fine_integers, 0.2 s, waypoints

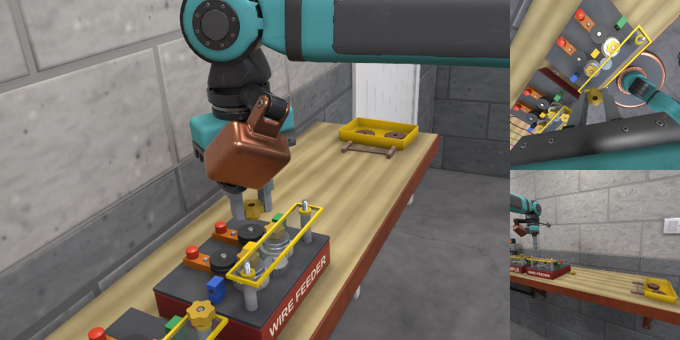R 428 58 1065, 0 -1 -100, -64 -77 1, 26. Camera 177 509 1350, 43 -80 -42, -90 -43 -9
42754,5846,106456,29445,-10630,118,2624

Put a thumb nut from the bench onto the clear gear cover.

42495,8996,103753,31329,-2247,2,48
